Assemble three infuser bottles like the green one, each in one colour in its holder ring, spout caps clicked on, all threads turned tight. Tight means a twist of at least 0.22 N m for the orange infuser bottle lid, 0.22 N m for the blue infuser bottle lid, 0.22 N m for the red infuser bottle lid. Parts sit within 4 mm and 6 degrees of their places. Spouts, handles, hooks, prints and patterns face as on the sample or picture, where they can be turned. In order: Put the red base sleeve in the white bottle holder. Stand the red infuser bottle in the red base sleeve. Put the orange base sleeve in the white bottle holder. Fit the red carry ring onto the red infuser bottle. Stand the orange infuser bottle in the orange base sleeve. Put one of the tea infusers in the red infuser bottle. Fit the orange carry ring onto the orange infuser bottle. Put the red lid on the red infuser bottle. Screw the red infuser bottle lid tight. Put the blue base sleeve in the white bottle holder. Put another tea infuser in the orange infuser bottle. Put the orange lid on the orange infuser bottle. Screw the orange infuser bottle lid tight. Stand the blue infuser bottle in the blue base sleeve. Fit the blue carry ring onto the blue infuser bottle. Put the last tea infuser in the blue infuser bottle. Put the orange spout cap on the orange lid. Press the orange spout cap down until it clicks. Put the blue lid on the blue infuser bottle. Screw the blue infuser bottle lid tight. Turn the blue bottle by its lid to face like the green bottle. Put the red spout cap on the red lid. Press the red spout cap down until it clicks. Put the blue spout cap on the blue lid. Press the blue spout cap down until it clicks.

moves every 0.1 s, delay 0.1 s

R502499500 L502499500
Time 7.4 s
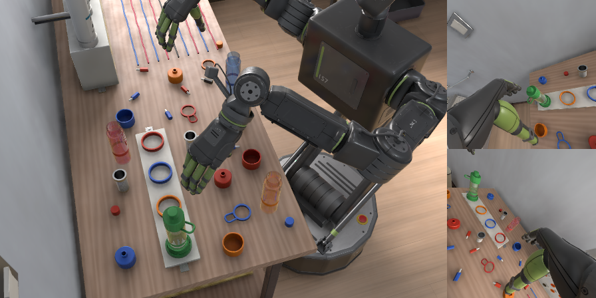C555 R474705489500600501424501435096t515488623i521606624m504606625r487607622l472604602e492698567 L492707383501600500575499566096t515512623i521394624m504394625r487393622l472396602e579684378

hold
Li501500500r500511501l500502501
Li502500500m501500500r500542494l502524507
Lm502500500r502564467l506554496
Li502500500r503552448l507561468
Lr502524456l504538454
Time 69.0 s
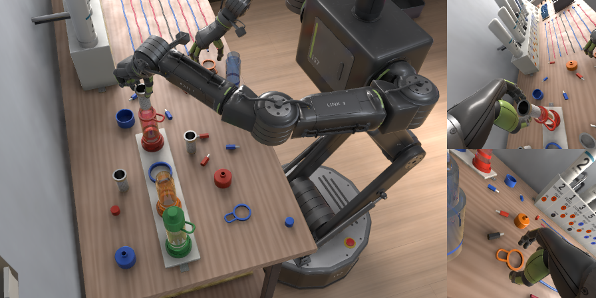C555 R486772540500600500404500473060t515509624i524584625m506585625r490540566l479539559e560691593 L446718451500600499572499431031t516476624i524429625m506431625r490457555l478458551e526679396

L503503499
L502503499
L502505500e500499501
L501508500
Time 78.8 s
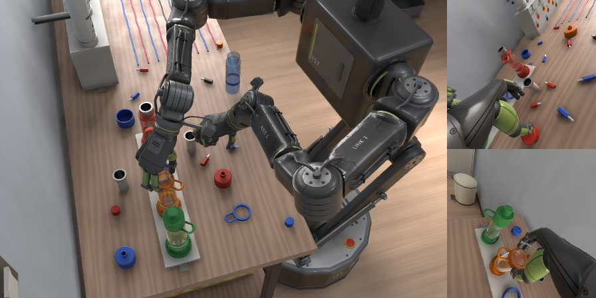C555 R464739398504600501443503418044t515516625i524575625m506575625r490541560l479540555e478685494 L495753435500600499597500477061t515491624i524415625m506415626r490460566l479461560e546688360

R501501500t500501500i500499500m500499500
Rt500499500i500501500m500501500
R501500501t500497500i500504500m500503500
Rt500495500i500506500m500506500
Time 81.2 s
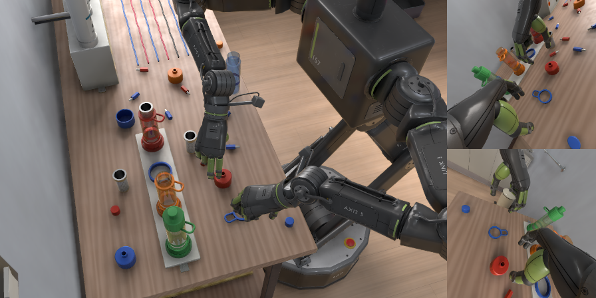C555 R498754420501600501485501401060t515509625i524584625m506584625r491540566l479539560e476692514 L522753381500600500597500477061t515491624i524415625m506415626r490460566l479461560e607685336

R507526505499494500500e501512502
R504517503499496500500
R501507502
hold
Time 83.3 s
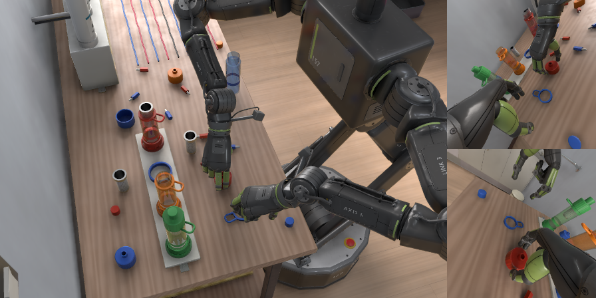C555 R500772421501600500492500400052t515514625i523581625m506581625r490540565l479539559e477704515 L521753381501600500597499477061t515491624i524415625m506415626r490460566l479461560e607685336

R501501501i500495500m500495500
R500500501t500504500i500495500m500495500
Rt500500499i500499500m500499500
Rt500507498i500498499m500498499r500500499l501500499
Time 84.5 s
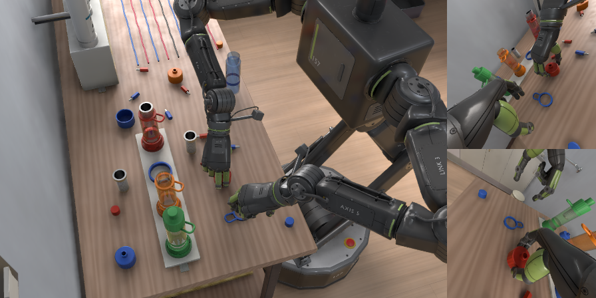C555 R500770421501600500494500400042t515518624i524574625m506575625r490540561l479539555e477702515 L519752383501600504598500480061t515491624i524415625m506415626r490460566l479461560e604685336

R481465513500485500500 L470490527511489499500e464496503
R476464516500484500500r500501498l500501498 L468491529513488499500
R474464517500483500500 L467492530513488499500
R474466517500482500500 L467494531513488500500
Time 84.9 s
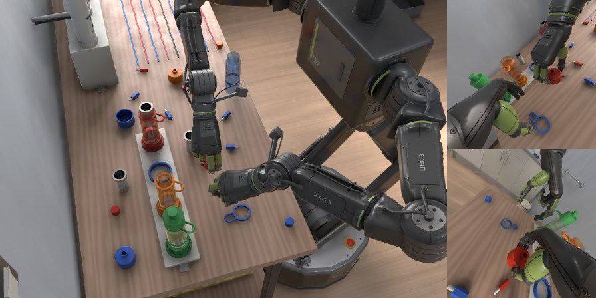C555 R492755426500600500515500401042t515518624i524574626m506575625r490541558l479539553e476688522 L506748394502598521600499495061t515491624i524415625m506415626r490460566l479461560e589683337

R473467518500482499500r500501499l500501499 L467496531514487501500
R471469519500482499500 L468498530514487502500
R470471520500482500500 L468500530513488503500
R469473520500482500500r499501499l500501500 L468501531513488503500e470520515
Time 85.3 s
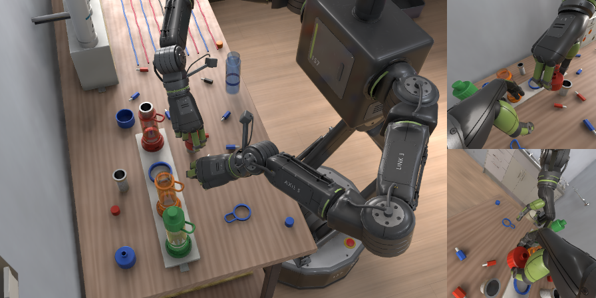C555 R479741434501600500541499409042t515518624i524574626m506575625r490542557l478541551e477686528 L491746408495591540599499514061t515491624i524415625m506415626r490460566l479461560e574688342

R468475521500482500500 L468502531513487504500e471522517
R467477521500483500500 L468504530513487504500
R466480522500483500500 L469506530513488505500
R465483522500483500500 L469508530513488506500
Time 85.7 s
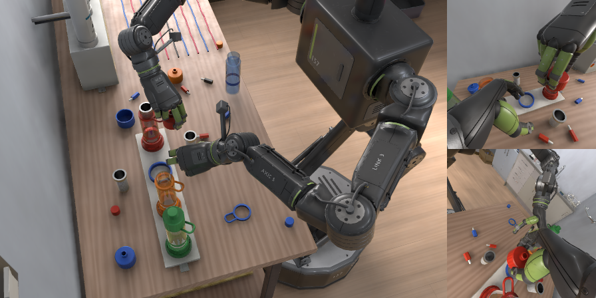C555 R464730443502600499564498423042t515518624i524574626m506575625r490543556l478542551e476685527 L475748422482581555595499532061t515491624i524415625m506415626r490460566l479461560e561699349

R468490520500484501500e498494479 L470510531513487506500
R474496517501487501500 L470512531512487507500
R482502512501491501500 L471514530512487507500e486542538
R490506506501494500500 L473516530511488507500e489540541
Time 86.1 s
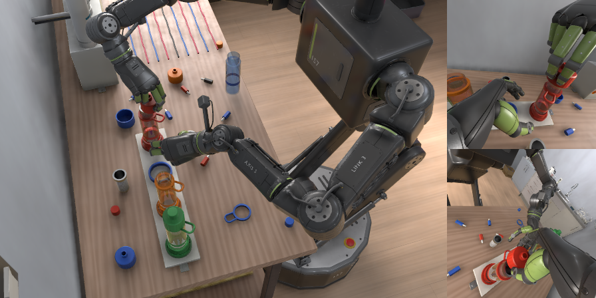C555 R450726452502600498580497440042t515518624i524574626m506575625r490543556l478542551e476683519 L460752436464568564587500549061t515491624i524415625m506415626r490460566l479461560e552716362

R497505502501497500500 L478518528507492506500e490531539
L483519524503496503500
R502499500 L488514518501498501500
R502498500500500501500 L493509512
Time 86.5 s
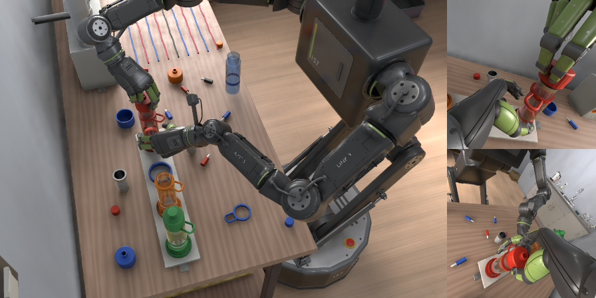C555 R447728454503600498583497445042t515518624i524574626m506575625r490543556l478542551e475684516 L449760448452557566581500559061t515491624i524415625m506415626r490460566l479461560e547729378

L497504505
R501499499
hold
hold
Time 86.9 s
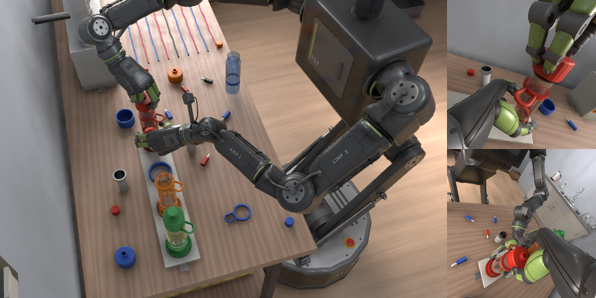C555 R447728454502600498583497445042t515518624i524574626m506575625r490543556l478542551e475684516 L446763451451557566580499559061t515491624i524415625m506415626r490460566l479461560e546731383

hold
hold
L502498499
R503499499 L502498498
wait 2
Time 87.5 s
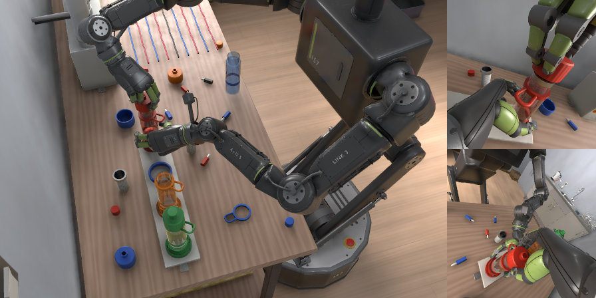C555 R447728454502600498583497445042t515518624i524574626m506575625r490543556l478542551e475684516 L447762451451557566580500559061t515491624i524415625m506415626r490460566l479461560e546731382

hold
R502498500 Lt500493500i500506500m500505500
R502498501 L502498500500500501500
R502498501500500499500 L502497500m500505500
R502499501 Lt500496500i500505500m500505500
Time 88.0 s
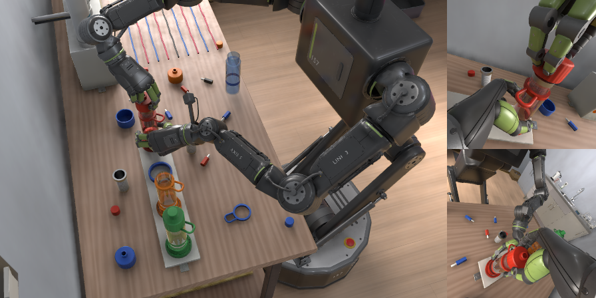C555 R447728454502600498583497445042t515518624i524574626m506575625r490543556l478542551e475684517 L447762451451557566580500559051t515486625i524420625m506419626r490460566l479461560e546731382

R502500500 L501497499t500496500i500505500m500506500
R502500499 Li500505500m500506500
R502500499 Lt500501500i500505500m500501500
R502500500 Lt500496499i500501500m500502499
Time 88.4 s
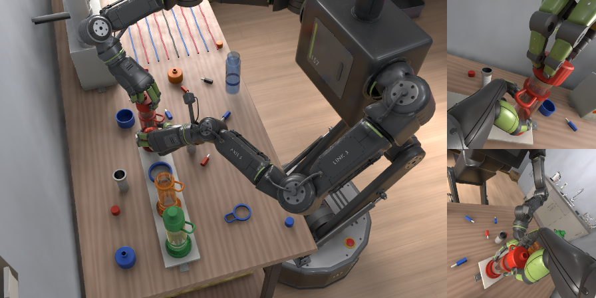C555 R447728454503600498583497445042t515518624i524574626m506575625r490543556l478542551e475684516 L447762451451557566580500560045t515484625i524425625m506424626r490460566l479461560e546731382

R502500500 Lt501487498i499504499m500506498r500500498l500499498
Lt502477496i499508499m500510497r500500497l501500497
Lt502476495i499510498m500512497l501499497
R501499499 Lt502476495i499512498m500513496r500500497l501499497
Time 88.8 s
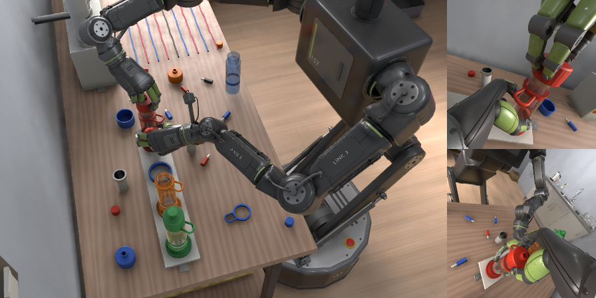C555 R447729454503600498583497445042t515518624i524574626m506575625r490543556l478542551e475685517 L447762451451557566580500559042t515482624i524425625m506425625r490460564l479461558e546731382

Rt503523495i498488497r500501500 Lr500500497
R502499500 Lr500500497l500500498
Lr500500497l500500498
hold
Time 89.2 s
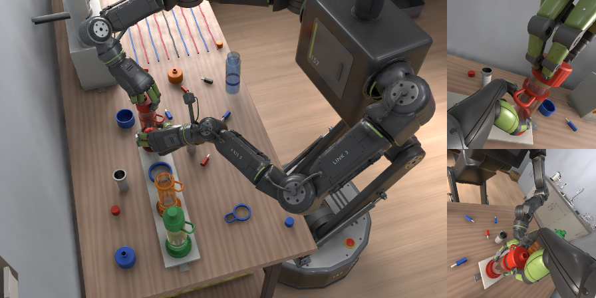C555 R447729454503600498583497445042t516518624i524574625m506575625r490543556l478542551e475685516 L447762451451557566580500559041t515482624i524426625m507425625r490460561l479460555e546731382

R502499498500500501500 Lr500499497l500499498
R503500497501500502500
R503501498
R503502499 Lr499499498l500499498
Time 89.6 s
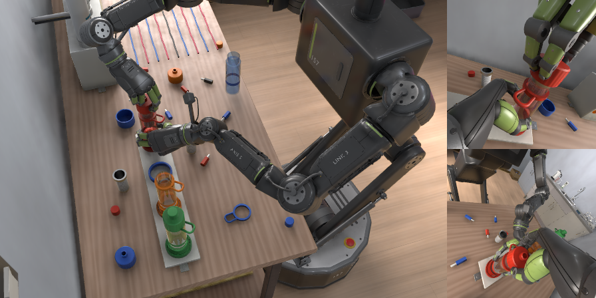C555 R447730453501600499583498445042t516518624i523574625m506575625r490543556l478542551e475685516 L447762451451557566580500559041t515482624i524426625m507425625r490459558l479459552e546731382

R502503500
R501503500
R501504500 Lt503476495m499513497r500498499
R502504499
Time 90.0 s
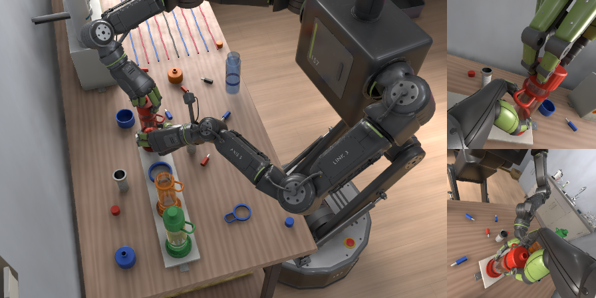C555 R447731453501600499583498445042t516518624i523574625m506575625r490543556l478542551e475685517 L447762451451557566580500559041t515482624i524426625m507425625r490458556l478458551e546731382

R502504499
R502504500
R502505500
R501504500t501524495
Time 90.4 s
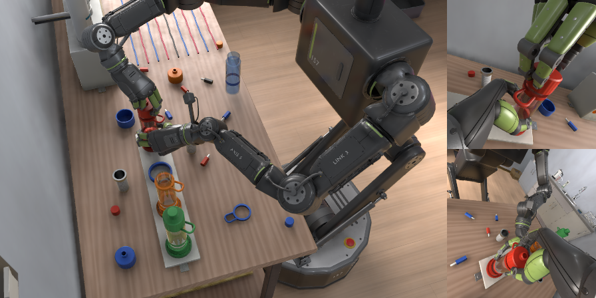C555 R448734453501600499583498445042t516518624i523574625m506575625r490543556l478542551e475687517 L447762451451557566580500559041t515482624i524426625m506425626r490457556l478458551e546731382

R501502500
R502501500
hold
hold
R502501500500522500500t501528493i499486497m500487496e501501523
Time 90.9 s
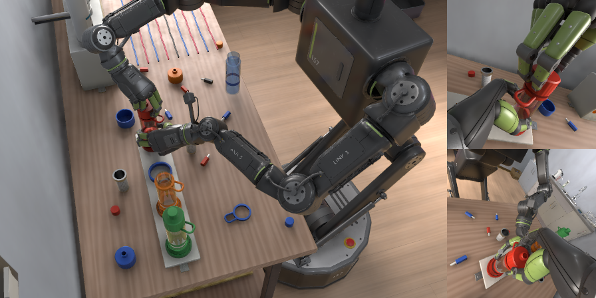C555 R447735453501600499583498445042t516517624i523574625m506575625r490543556l478542551e475687517 L447762451451557566580500559041t515482624i524426625m506425626r490457556l478458551e546731382

R501502500501545500500t502531492i498484497m500485495
R501502501500554500500t503532491i498484496e509496554
R502501500499554500500m500484495
R502501500499549500500e511486535
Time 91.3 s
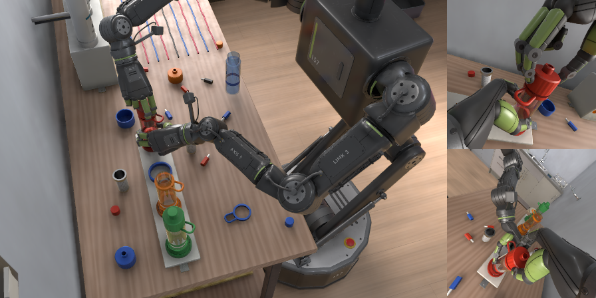C555 R447735453501600500534500406041t514518624i524573625m506575625r490543556l478542551e477686532 L447762451451557566580500559041t515482624i524426625m506425626r490457556l478458551e546731382

R501501499500542500500
R501500499500539500500
R502500500500538500500
R502500501500537500500e503483502
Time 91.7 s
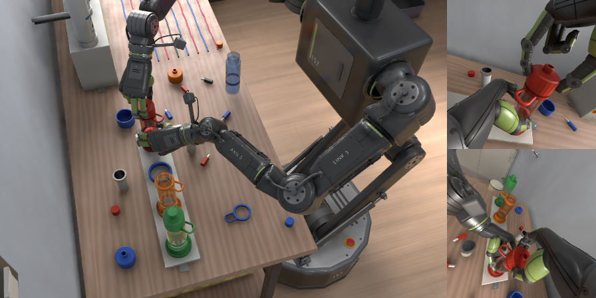C555 R447735453501600500472501404041t514518624i524573625m507575625r490543556l478542551e481680544 L447762451451557566580500559041t515482624i524426625m506425626r490457556l478458551e546731382

R502501500500536500500e501481496
R502501499500538500500
R502500500500539500500
R501500500501542500500e493492476
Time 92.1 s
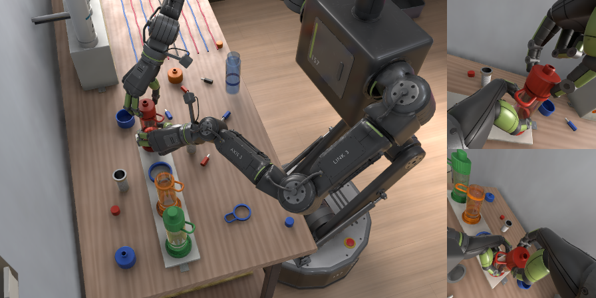C555 R447735453501600499425501434041t514518624i524573625m507575625r490543556l478542551e482673543 L447762451451557566581500559041t515482625i524426625m506425626r490457556l478458551e546731382

R501500499501548500500
R501500499500553500500e490493455
R501500499500555500500
R502500500501549500500e494498454
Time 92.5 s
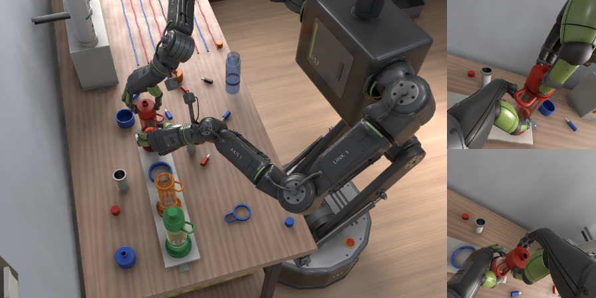C555 R447735453501600499400501502041t514518624i524573625m507575625r490543556l478542551e479669530 L447762451451557566580500559041t515482625i524426625m506425626r490457556l478458551e546731382

R502500500501536500500t505532491
R502500500500523500500
R502500500500510500500
hold
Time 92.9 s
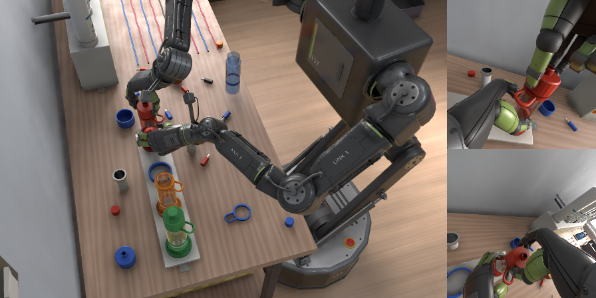C555 R447736453501600499412501548041t516518624i524574625m507575625r490543556l478542551e477669515 L447762451451557566580500559041t515482625i524427625m506426626r490457556l478458551e546731382

hold
R502499500500498499500t501518497i499491499m499491498
R502498499500495500500t500502500i500499500m500499500
R502497499500494500500t500498500i500502500m500502500
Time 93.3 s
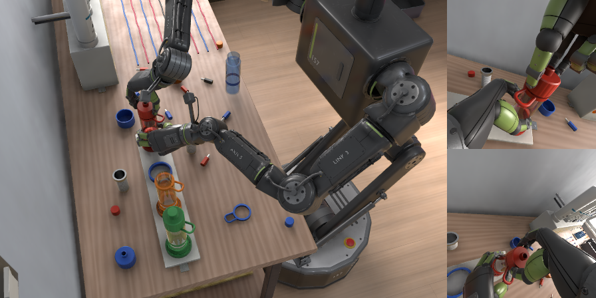C555 R447735453501600500412501547042t516517625i524574625m506575625r490543556l478542551e477669515 L447762451451557566580500559041t515482625i524427625m506426626r490457556l478458551e546731382

R502497500500490500500t500496500i500504500m501504500
R501497500500474500500t499494500i500506500m500506500r500499502l500500501e502498523
R501498500500456500500i500506500m500506500r500498503l501498503
R502498500500448500500t499499500i500503500m499502500r500498507l501498506e507503546
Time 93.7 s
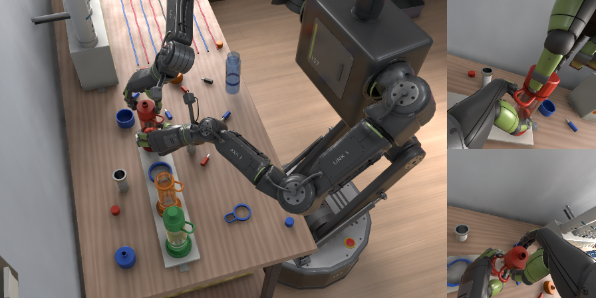C555 R447735453501600500402501519053t516512625i524579625m507580625r490543557l478542552e478669520 L447762451451557566580500560041t515482625i524427625m506426626r490457556l478458551e546731382

R502498500499447500500r500500504l500499503
R501498499499451500500i500499500r500500503l500500502e509507537
R501498499500455500500r500500502l500500502e508502526
R501498499500459500500t499501500
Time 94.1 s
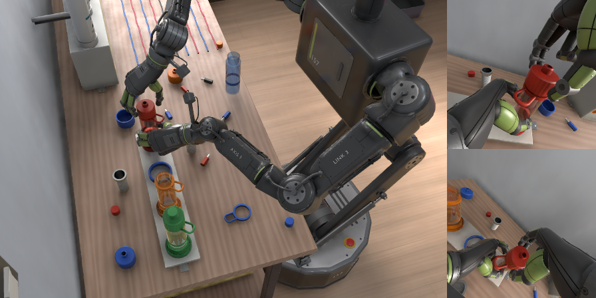C555 R447735453501600500416501446054t516512625i524581625m506581625r490542562l478540556e481671539 L447762451451557566580500559041t515482625i524427625m506426626r490457556l478458551e546731382

R501498499499463500500r500500502
R501499500499465500500r500500502l501500501
R501498500499465501500l501500501
R501499499500464501500r500499501e496520497
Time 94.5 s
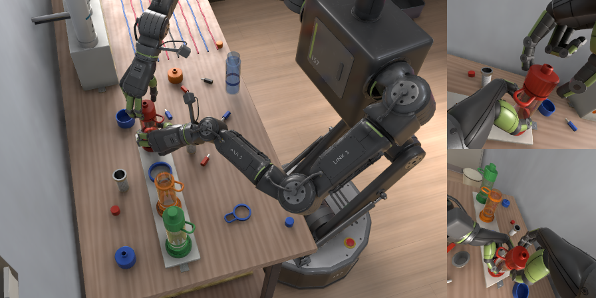C555 R448735453502600500458501409053t515512625i524581625m506581625r490541565l478540558e482674544 L447762451451557566580500559041t515482625i524426625m506426626r490457556l478458551e546731382

R501499499500463500500r500499501l500499501
R502500499500460500500
R502499499500455500500
R502498500500451500500
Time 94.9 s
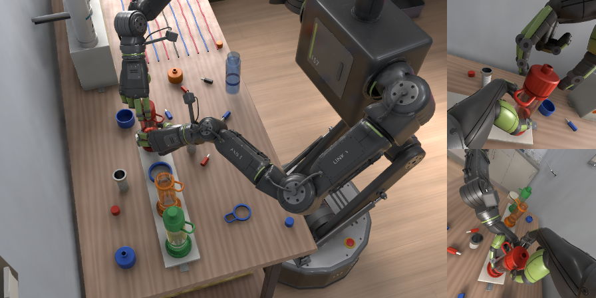C555 R447734453501600500516500401053t515513625i524581625m506581625r490540566l478539559e480682540 L447762451451557566580500559041t515482625i524426625m506426626r490457556l478458551e546731382

R502498500500449501500e488506451
R502498499500447501500
R502498499500446501500
R502499500500455500500
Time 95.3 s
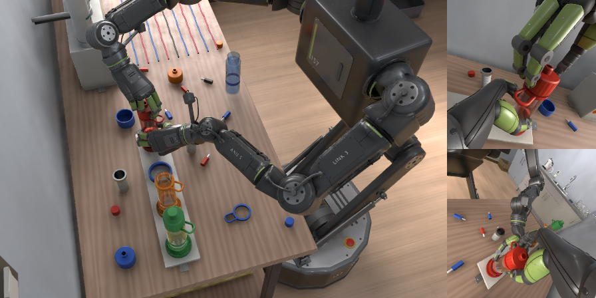C555 R447734453501600498581498441053t515513625i524581625m506581625r490540566l478539559e476686521 L447762451451557566580500560041t515482625i524426625m506426626r490457556l478458551e546731382

R502499500501476500500
hold
R501499502501499501500
hold
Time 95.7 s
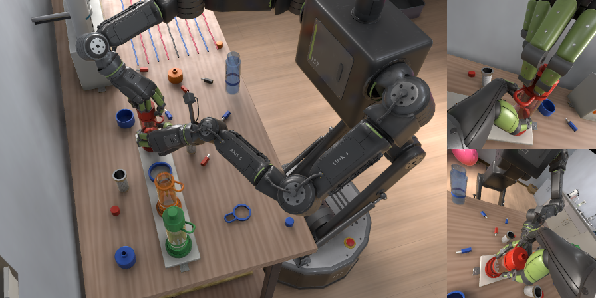C555 R448734453502600498595497469053t515513625i524581625m506581625r490540566l478539559e476686507 L447762451451557566580500560041t515482625i524426625m506426626r490457556l478458551e546731382

hold
R501499499t500505500i500495500m500495500
R501500498501501501500
R501501499500503500500i500495500m500495500
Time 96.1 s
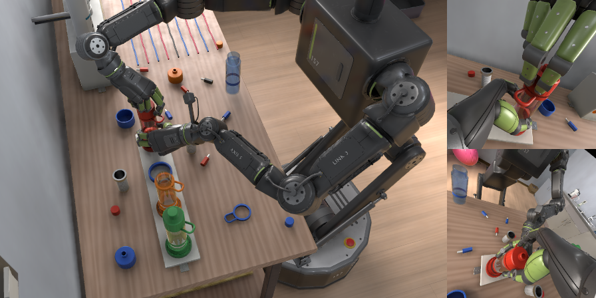C555 R447734453502600499595498469049t515515625i524578625m506579625r490540566l478539559e476686507 L447762451451557566580500559041t515482625i524427625m506426626r490457556l478458551e546731382

R501500500500504500500t500500499i500495500m500495500e500498501 Lt501476494e499500501
R501500500500507500500i499500500m500495500
R502500500500513500500t501512498i499495499m500496499r500500499l501500499
R502501500500529501500t502525495i499490498m500492497r500500497l501501498
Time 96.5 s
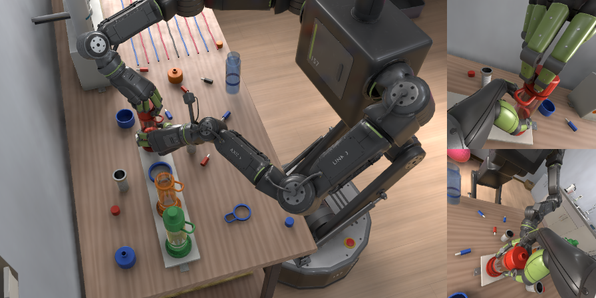C555 R447735452502600499592498460045t514514624i524576626m506574626r490540566l478539559e476686508 L447762451451557566580500559041t515482624i524426625m506425626r490457556l478458551e546731382

R501500500500545501500t503534492i499485497m500487496l501501497e503500553
R502500501500553500500t503531492m500486496r500500497
R502499500499554500500t504531491i498483496m499485495r500500497l501500498e509494551
R502499499499550500500r500500497l500500498
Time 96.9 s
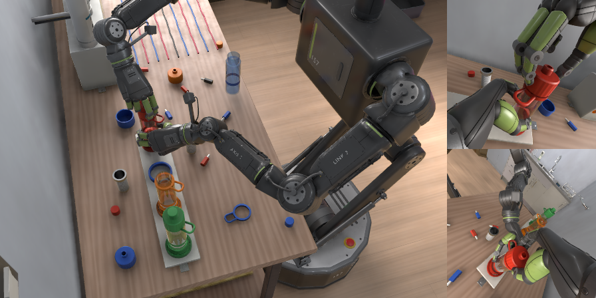C555 R447735453501600500547500412041t514518624i524575625m506575625r490540563l479540556e477685528 L447762451451557566580500559041t514482624i524426625m506425626r490457556l478458551e546731382

R502499499499545500500r500500497l500500498e511482531
R502499499500541500500
R502499499500538500500r500501497l500501498
R502499499499535500500
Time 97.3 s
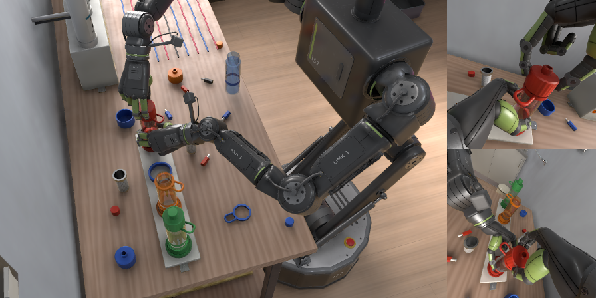C555 R447735453501600501483501402041t514519624i524575625m505574625r490540560l479540554e481678542 L447762451451557566580500559041t514482624i524426625m506425626r490457556l478458551e546731382

R502499499499534500500
R502500499500534500500r500501498l500501498e500492497
R502500499500535500500
R501499499500537500500
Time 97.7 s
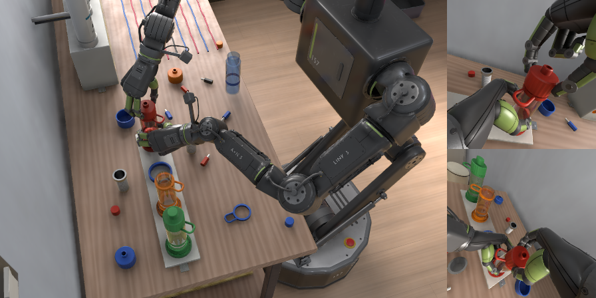C555 R447735453501600500436501423041t514519624i524575625m505574625r490541557l478541552e482673544 L447762451451557566580500559041t514482624i524427625m506425626r490457556l478458551e546731382

R501500499500543500500r499501499
R501500499500548500500
R500499499500552500500
R500499499500554500500e491496451
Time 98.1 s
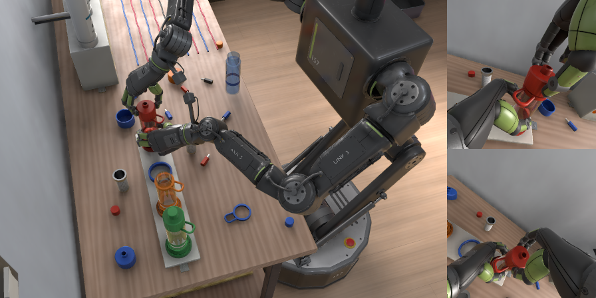C555 R447736453501600499402501479041t514518624i524575625m505574625r490542556l478542551e480671535 L447762451451557566580500559041t514482624i524426625m506425626r490457556l478458551e546731382

R501499499501550500500
R502499499501543500500
R502499500501526500500
hold
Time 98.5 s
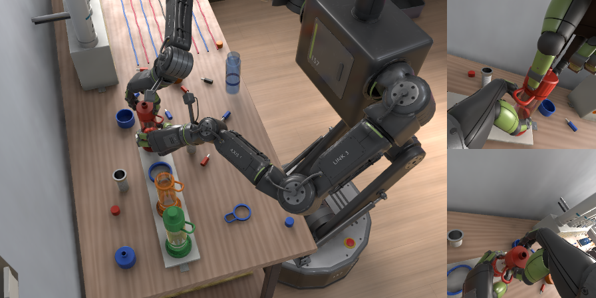C555 R447736452500600499411501545041t514518624i524575625m505574625r489542556l478542551e477670517 L447762451451557566580500559041t515482624i524426625m506425626r490457556l478458551e546731382

R502499501500502499500
R502499500
Rt503524495i499487498m500489497
R502498499501497500500t501508499i500496499m500496499
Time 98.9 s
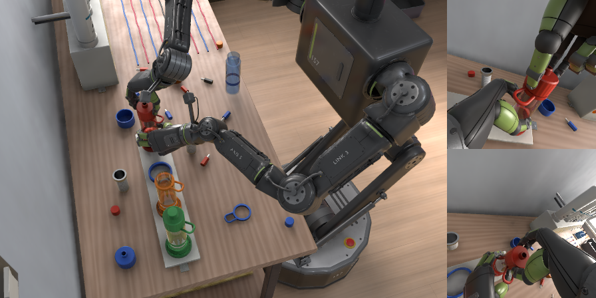C555 R447736453501600499412501548041t514518624i524575625m505574625r489542556l478542551e477671515 L447762451451557566580500559041t515482624i524426625m506425626r490457556l478458551e546731382

R502497499500495500500t500499500i500501500m500501500
R501497499500495500500t500497500i500503500m500503500
R501496500500491500500t499496499i500505500m500505500e501496506
R501496500500474500500t500495500i500506500m500507500r500500503l501498502e503494522
